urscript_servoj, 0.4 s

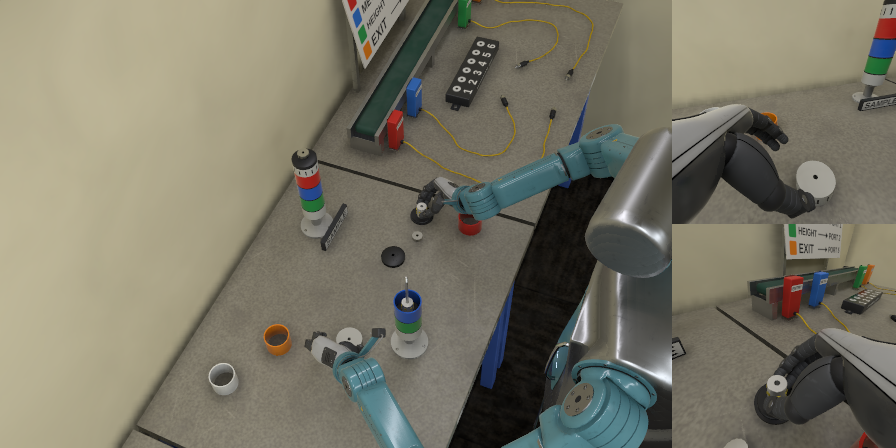R joints 38 46 -64 88 0 -61 139, 560 -330 33, 54 25 -80, 43 -90 0, 22, tips 15 28 124, 21 66 125, 4 64 125. L joints 40 32 -52 85 40 -38 62, 568 111 83, 8 -61 -79, -99 -12 0, 70, tips 15 -4 124, 21 -89 125, 4 -90 125. Torso joints 409. Base. Camera 85 775 1554, 34 -51 -79, -89 -44 -10
servoj([0.6707, 0.7977, -1.1198, 1.5404, 0.0066, -1.0576, 2.4280]) # right
rq_move(197) # right
set_thumb([0.015, 0.028, 0.124]) # right
set_index([0.021, 0.066, 0.125]) # right
set_middle([0.004, 0.064, 0.125]) # right
servoj([0.7028, 0.5611, -0.9094, 1.4755, 0.6948, -0.6578, 1.0759]) # left
rq_move(70) # left
set_thumb([0.015, -0.004, 0.124]) # left
set_index([0.021, -0.089, 0.125]) # left
set_middle([0.004, -0.090, 0.125]) # left
set_torso([0.409])
set_base([0.000, 0.000, 0.0000])

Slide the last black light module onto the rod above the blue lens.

servoj([0.6701, 0.7993, -1.1193, 1.5429, 0.0068, -1.0590, 2.4282]) # right
rq_move(242) # right
set_thumb([0.015, 0.031, 0.124]) # right
set_index([0.021, 0.062, 0.125]) # right
set_middle([0.004, 0.061, 0.125]) # right
rq_move(68) # left
set_index([0.021, -0.088, 0.125]) # left
set_base([0.000, 0.000, 0.0001])
